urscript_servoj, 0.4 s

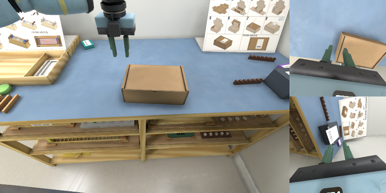R joints 122 110 -87 106 115 -32 -117, 477 -594 1040, 90 16 -41, 40 7 91, 31. L joints 140 18 -102 64 110 -93 48, 615 128 1030, 1 0 -100, 4 -100 0, 34. Torso joints 369. Base. Camera 205 7 1268, 66 5 -75, 8 -100 0
servoj([2.1358, 1.9139, -1.5239, 1.8437, 2.0053, -0.5669, -2.0409]) # right
rq_move(183) # right
servoj([2.4520, 0.3058, -1.7862, 1.1229, 1.9154, -1.6281, 0.8318]) # left
rq_move(176) # left
set_torso([0.369])
set_base([0.000, 0.000, 0.0000])

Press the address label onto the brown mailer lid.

servoj([2.1106, 1.8562, -1.5938, 1.8123, 2.0066, -0.4799, -2.0633]) # right
rq_move(176) # right
servoj([2.4518, 0.3049, -1.7864, 1.1212, 1.9154, -1.6283, 0.8311]) # left
set_base([0.000, 0.000, 0.0001])
